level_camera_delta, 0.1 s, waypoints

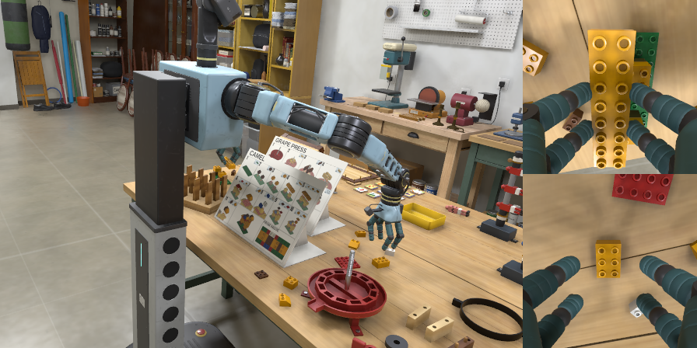R 440 631 1249, 0 100 0, -41 0 91, 47, tips 19 -31 131, 19 32 131, -19 32 131, -19 -32 131. L -111 623 1957, 0 100 -1, -92 -1 -39, 25, tips 18 21 131, 19 -20 130, -19 -20 131, -19 21 131. Base. Camera 1501, 2 33 94, 100 -7 0

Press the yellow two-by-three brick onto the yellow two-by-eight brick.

R501508499500500499499t500500500i500500500m500501500r500500500 L499511503501500500485t501481494i500531484m500532483r500470486 B500500500
